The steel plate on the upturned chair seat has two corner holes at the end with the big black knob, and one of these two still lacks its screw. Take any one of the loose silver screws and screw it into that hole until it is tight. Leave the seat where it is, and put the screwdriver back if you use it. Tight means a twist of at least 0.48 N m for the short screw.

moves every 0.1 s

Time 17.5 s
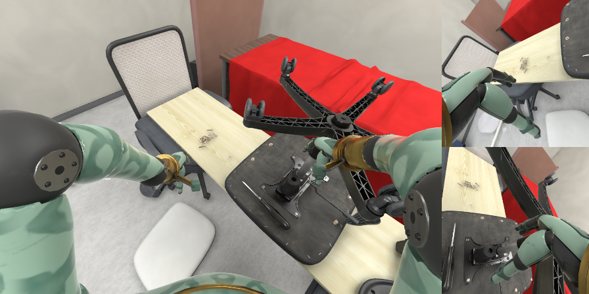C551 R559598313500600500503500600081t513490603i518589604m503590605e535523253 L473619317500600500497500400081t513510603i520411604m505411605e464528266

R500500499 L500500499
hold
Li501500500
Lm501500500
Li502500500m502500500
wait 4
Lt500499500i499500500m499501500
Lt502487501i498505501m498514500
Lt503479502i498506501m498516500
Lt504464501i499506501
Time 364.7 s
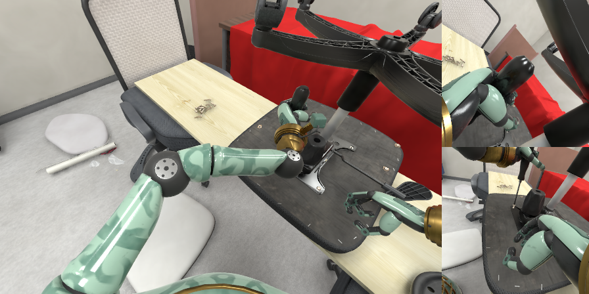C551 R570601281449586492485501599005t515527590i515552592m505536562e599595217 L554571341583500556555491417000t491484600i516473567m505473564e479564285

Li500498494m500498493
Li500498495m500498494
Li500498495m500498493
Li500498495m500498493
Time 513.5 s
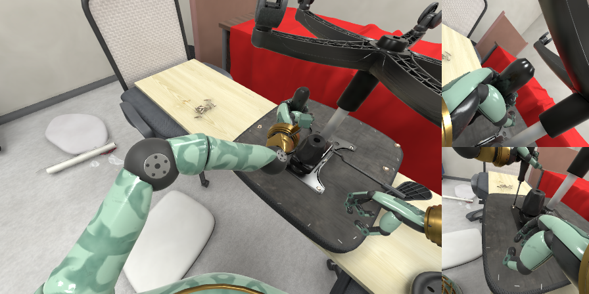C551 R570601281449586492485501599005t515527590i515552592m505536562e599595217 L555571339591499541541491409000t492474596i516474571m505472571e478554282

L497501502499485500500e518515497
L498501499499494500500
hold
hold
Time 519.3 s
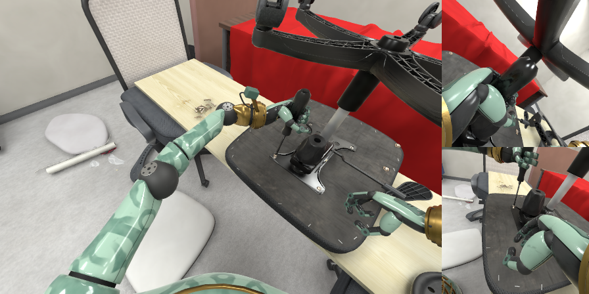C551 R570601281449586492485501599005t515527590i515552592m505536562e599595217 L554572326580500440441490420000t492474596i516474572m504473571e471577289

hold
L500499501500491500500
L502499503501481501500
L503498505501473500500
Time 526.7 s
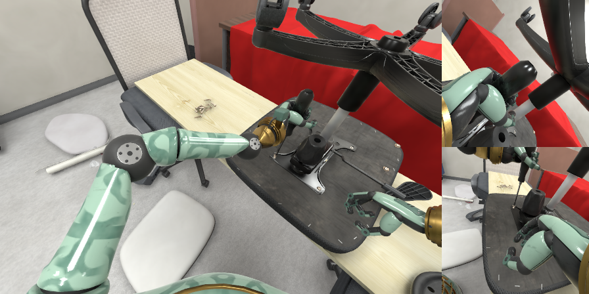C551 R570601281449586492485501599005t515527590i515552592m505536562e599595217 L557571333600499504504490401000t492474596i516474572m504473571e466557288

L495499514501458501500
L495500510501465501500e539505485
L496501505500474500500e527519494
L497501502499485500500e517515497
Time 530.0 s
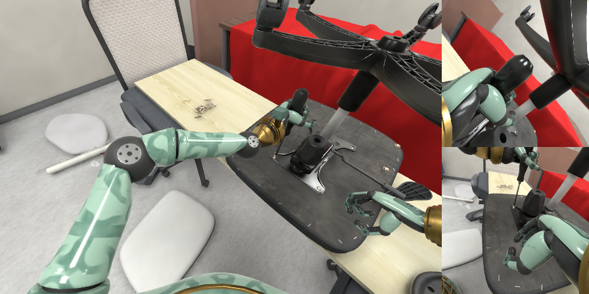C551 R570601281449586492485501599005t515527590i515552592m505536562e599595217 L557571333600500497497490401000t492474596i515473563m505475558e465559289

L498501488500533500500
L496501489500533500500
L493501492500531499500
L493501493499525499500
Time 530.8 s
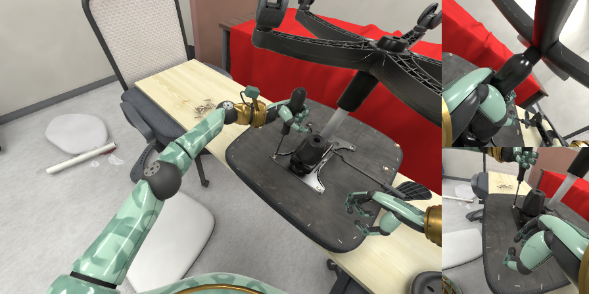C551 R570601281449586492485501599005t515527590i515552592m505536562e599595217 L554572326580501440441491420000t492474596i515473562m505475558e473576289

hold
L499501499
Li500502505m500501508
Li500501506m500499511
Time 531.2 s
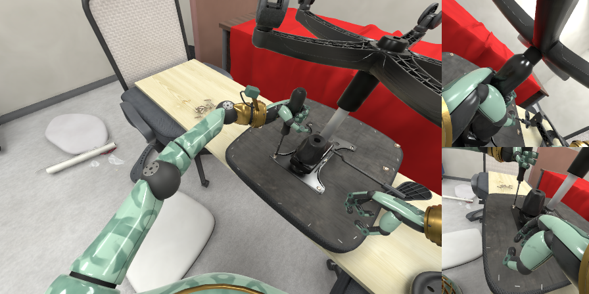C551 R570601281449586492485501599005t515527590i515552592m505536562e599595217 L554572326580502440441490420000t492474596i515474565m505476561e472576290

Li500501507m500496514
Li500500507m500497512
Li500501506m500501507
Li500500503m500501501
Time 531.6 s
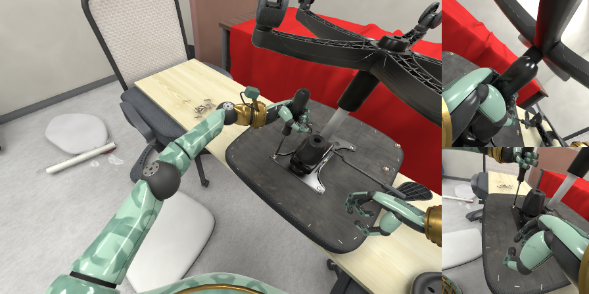C551 R570601281449586492485501599005t515527590i515552592m505536562e599595217 L554572326580500441441490420000t492474596i515475574m505474575e472577289

Li501500499m500500497
hold
Lm500499498
Lm500499499
Li500499500
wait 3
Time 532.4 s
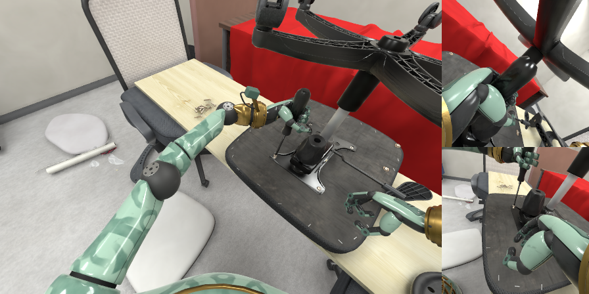C551 R570601281449586492485501599005t515527590i515552592m505536562e599595217 L554572326581500441441490420000t492474596i516474572m505472571e472577289

hold
L497500496
hold
hold
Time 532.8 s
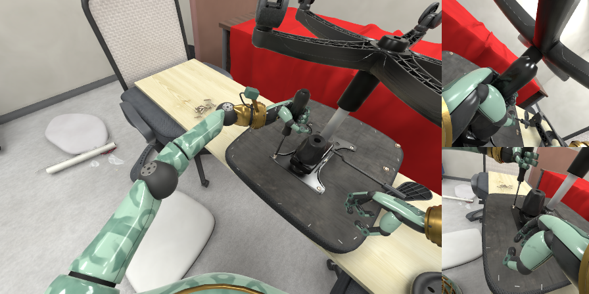C551 R570601281449586492485501599005t515527590i515552592m505536562e599595217 L554572326581500441441490420000t492474596i516474572m505472571e471577290

hold
hold
L500499500500491500500
L502498503500482500500
L503498505500473500500
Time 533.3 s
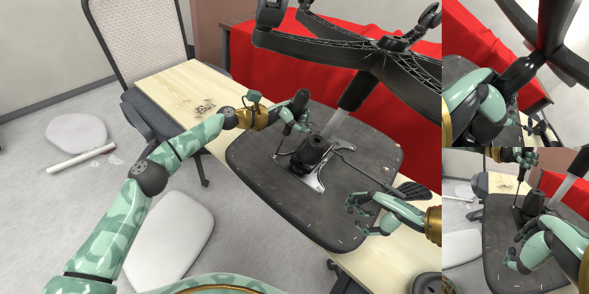C551 R570601281449586492485501599005t515527590i515552592m505536562e599595217 L555572327588500452452490413000t492473596i516474572m505472571e464577291

L505497506500467500500
L503497508500463499500e510442490
L499499512501460499500e530448481
L496501515501457500500e543466477
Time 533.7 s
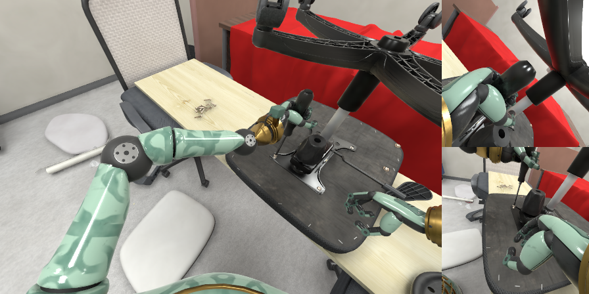C551 R570601281449586492485501599005t515527590i515552592m505536562e599595217 L557571333600500504504490401000t492473596i516474572m505472571e466556288

L495500514501458500500e545490480
L495501510500465501500e536509488
L496501506499474501500e527518494
L497501503499485500500e517514496
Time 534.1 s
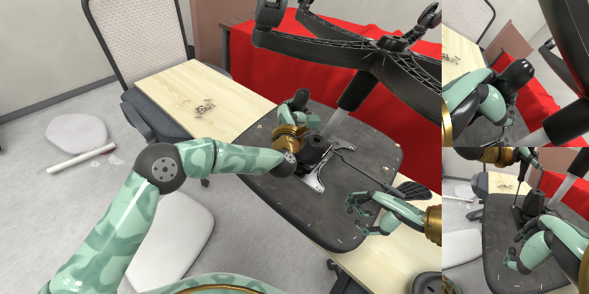C551 R570601281449586492485501599005t515527590i515552592m505536562e599595217 L555571340587500550550491414000t492473596i516474572m505472571e480556282

hold
hold
hold
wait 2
L500500499
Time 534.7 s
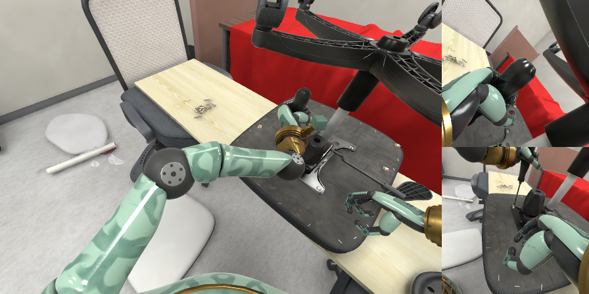C551 R570601281449586492485501599005t515527590i515552592m505536562e599595217 L554571340582500557557490418000t492473596i516474572m505472571e482557282

hold
hold
Li500499494m500499494
Lm500501491
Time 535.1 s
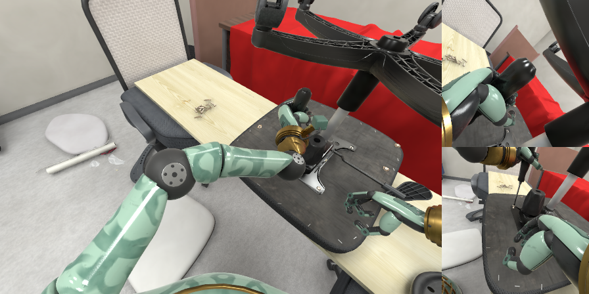C551 R570601281449586492485501599005t515527590i515552592m505536562e599595217 L555571341582500557557490418000t492473596i516473569m505472568e482558282

Li500499494m500501490
Li499499493m499502487
Li499500492m499502487
Li499500492m499501487
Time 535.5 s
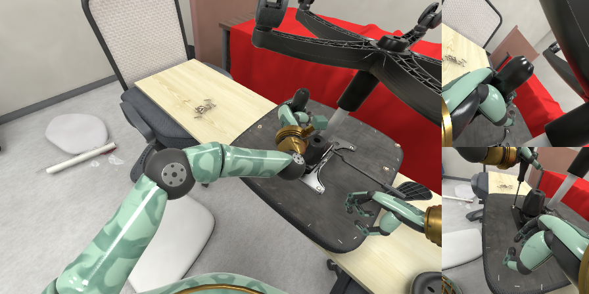C551 R570601281449586492485501599005t515527590i515552592m505536562e599595217 L555571341582500557557490418000t492474596i516472565m504476560e482558282

Li500500491m500499489
Lm500498493
Lt501499500
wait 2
L500500498500506499500
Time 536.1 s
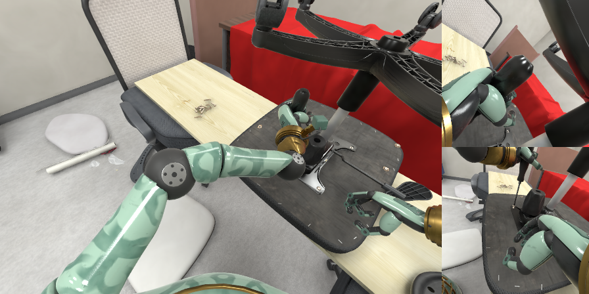C551 R570601281449586492485501599005t515527590i515552592m505536562e599595217 L555571341582500557557491418000t492474596i516473564m504476558e482558281

L501500495500514499500
L501500492500523499500
L502501490500530499500
L501501489500533500500
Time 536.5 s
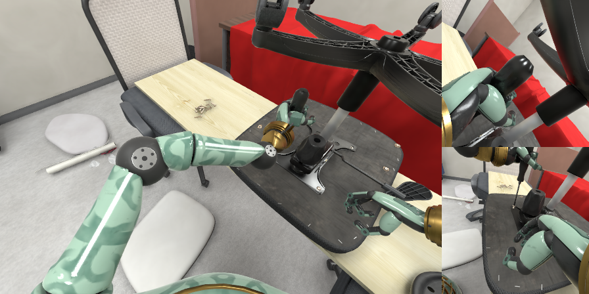C551 R570601281449586492485501599005t515527590i515552592m505536562e599595217 L557571336598500522522491403000t492474596i516473564m504476558e472556286

L501501488500533500500
L499501487499533499500
L498500488499533499500
L495501490500533500500
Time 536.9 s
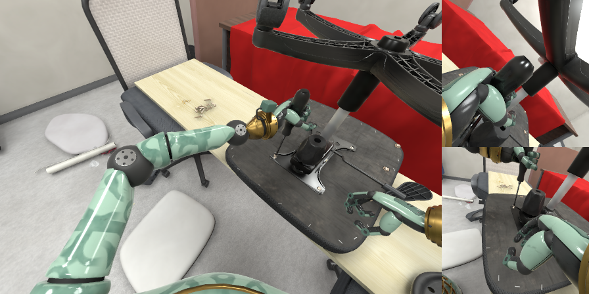C551 R570601281449586492485501599005t515527590i515552592m505536562e599595217 L557571330596501472472490404000t492474596i516472564m504476558e461568291

L493501492500531500500
L494501491500525499500
L495501491499519498500
L497501494499511499500
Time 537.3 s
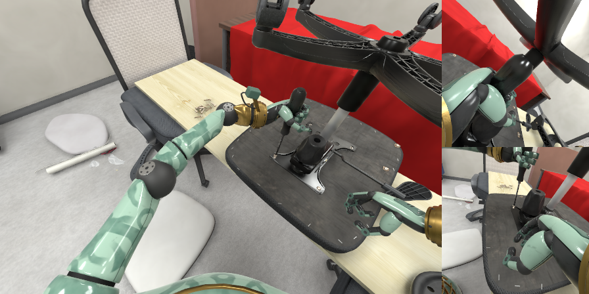C551 R570601281449586492485500599005t515527590i515552592m505536562e599595217 L554572327582501443444490418000t492474596i516472564m504476558e470577290

hold
hold
L499501498
hold
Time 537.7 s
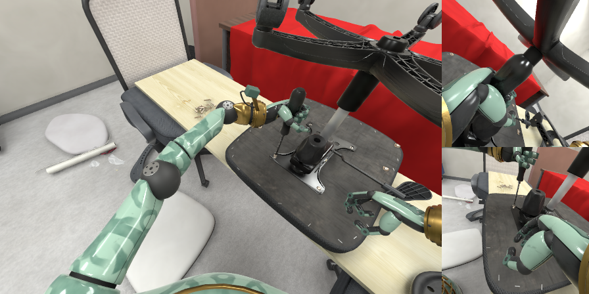C551 R570601281449586492485501599005t515527590i515552592m505536562e599595217 L554572326580501441441490420000t492474596i516472564m504476558e472576290

hold
Li500502505m500502507
Li500501506m500499511
Li500501506m501496514
Li500500506m501495514
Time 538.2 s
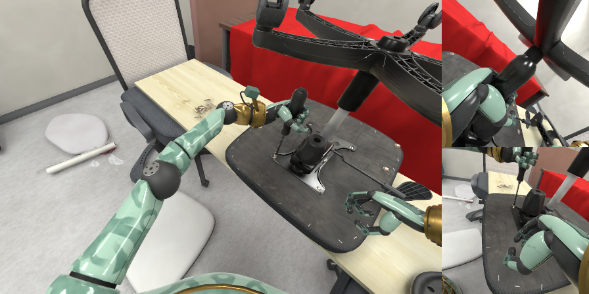C551 R570601281449586492485501599005t515527590i515552592m505536562e599595217 L554572326580501441441490420000t492474597i516474569m504476567e472576289

Li500501506m500500508
L499498496500500499500i500501504m500504503
Li500500499m500502497
Lm500499496
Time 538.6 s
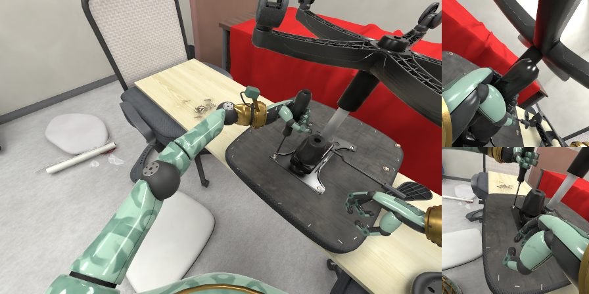C551 R570601281449586492485501599005t515527590i515552592m505536562e599595217 L554572326580500441441490420000t492473596i516475575m505476575e472576289

L498500498
Li500500499m500498498
Lm500498499
hold
hold
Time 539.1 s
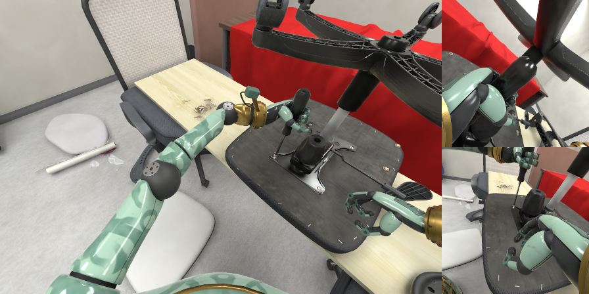C551 R570601281449586492485501599005t515527590i515552592m505536562e599595217 L554572326580500441441490420000t492473596i516474572m505473571e472576289

hold
L498500497m500499501
L497500496
Lm500498501
Lm500499500
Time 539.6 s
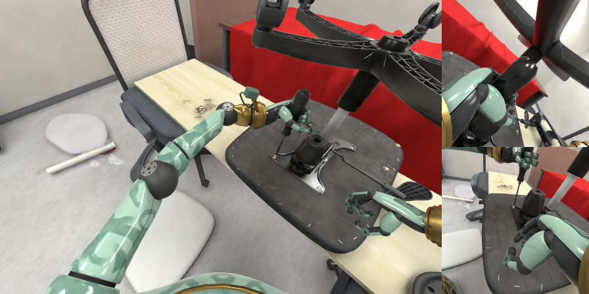C551 R570601281449586492485501599005t515527590i515552592m505536562e599595217 L554572326580500441441490420000t492473596i516474572m505472572e471577289

Lm500500499
hold
L500499499500495500500
L501499502500487500500m500501500
L502499504500478500500
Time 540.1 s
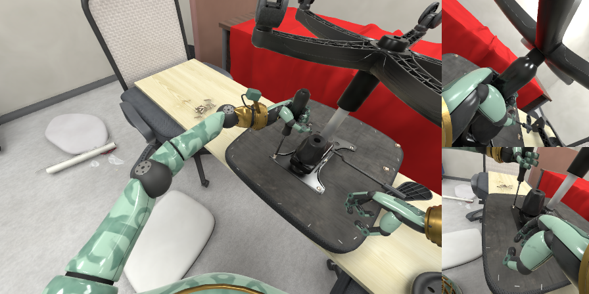C551 R570601281449586492485501599005t515527590i515552592m505536562e599595217 L555572326584500445446490417000t492473596i516474572m505472571e466577291

L503498506500470500500
L504497506500465499500e498451496
L502497509501461499500e520444486
L498500514501458500500
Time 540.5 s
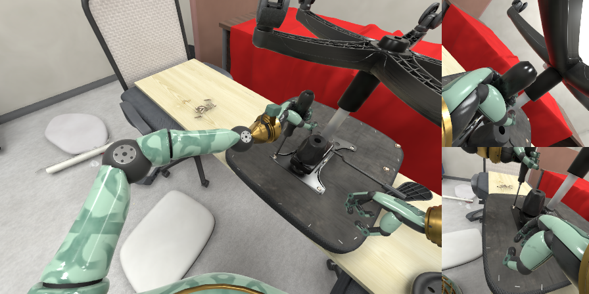C551 R570601281449586492485501599005t515527590i515552592m505536562e599595217 L558571331599499489489490401000t492473596i516474572m505472571e464560289

L495500515501458500500
L495500512500461500500e543497482
L496500508500469501500e534512489
L497501504499479501500e523516494
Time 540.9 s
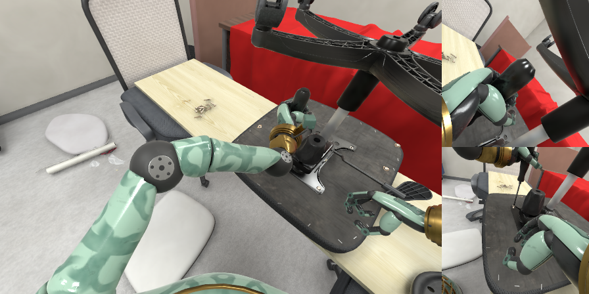C551 R570601281449586492485501599005t515527590i515552592m505536562e599595217 L555571340587500550550491414000t492473596i516474572m505472571e480555282

L498501501499490500500e512512498
hold
hold
hold
